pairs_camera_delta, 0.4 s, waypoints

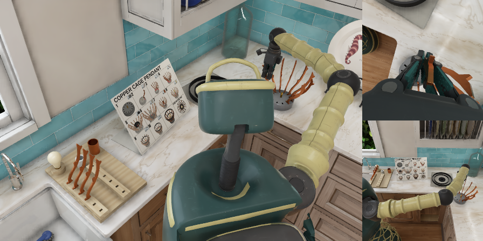R 464 -247 1788, -6 73 68, 56 -54 63, 5. Base. Camera 1143, 1 -75 -66

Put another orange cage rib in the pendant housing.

position x=+0 y=+5 z=+4 grip=-5 | base forward=+0 left=+0 turn_left=+0.0
